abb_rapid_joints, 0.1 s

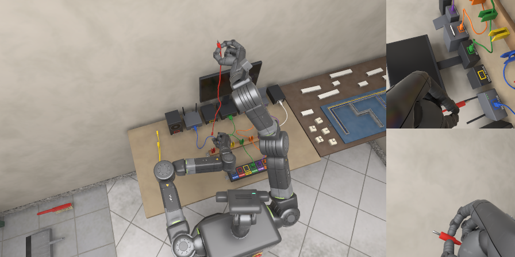R joints 140 2 -44 43 27 -87 115, 541 -87 839, 86 50 -8, 50 -86 0, 0, tips 18 34 106, 20 54 107, 7 45 63, -10 43 56, -22 42 50. L joints 95 2 -92 105 25 -91 20, 508 -91 204, 74 45 -50, -50 87 4, 0, tips 13 -38 123, 19 -48 125, 6 -44 68, -10 -41 61, -21 -40 55. Torso joints 250. Base. Camera -59 171 1461, 47 -12 -88, -31 -95 -4
T_ROB_R: MoveAbsJ [140.5,1.6,-43.9,42.8,26.9,-86.7,114.9], vmax, fine, tool0;
T_ROB_R: g_MoveTo 0.3;
T_ROB_R: Set_thumb [18.5,34.5,106.2];
T_ROB_R: Set_index [20.4,54.5,107.4];
T_ROB_R: Set_middle [6.7,45.0,62.6];
T_ROB_R: Set_ring [-10.0,43.4,55.6];
T_ROB_R: Set_little [-22.0,42.1,50.4];
T_ROB_L: MoveAbsJ [95.1,2.5,-91.9,104.7,25.0,-90.8,19.9], vmax, fine, tool0;
T_ROB_L: g_MoveTo 0.0;
T_ROB_L: Set_thumb [12.8,-38.3,123.4];
T_ROB_L: Set_index [19.2,-48.5,124.8];
T_ROB_L: Set_middle [6.4,-43.7,68.5];
T_ROB_L: Set_ring [-10.3,-40.9,61.0];
T_ROB_L: Set_little [-21.4,-39.9,55.2];
Set_torso [250.0];
Set_base [0.0,0.0,0.0];

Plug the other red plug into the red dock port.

T_ROB_R: g_MoveTo 0.0;
T_ROB_R: Set_thumb [19.0,40.1,104.2];
T_ROB_R: Set_index [20.8,47.2,102.2];
T_ROB_R: Set_middle [6.7,45.0,62.9];
T_ROB_R: Set_ring [-10.2,43.6,55.5];
T_ROB_R: Set_little [-21.4,41.7,50.9];
T_ROB_L: MoveAbsJ [95.1,2.5,-91.8,104.8,25.0,-90.9,20.0], vmax, fine, tool0;
T_ROB_L: Set_thumb [13.8,-41.5,122.4];
T_ROB_L: Set_index [19.2,-51.2,124.7];
T_ROB_L: Set_middle [6.4,-43.7,68.8];
T_ROB_L: Set_ring [-10.5,-41.1,60.8];
T_ROB_L: Set_little [-21.0,-39.9,55.1];
Set_base [0.0,-0.2,0.0];
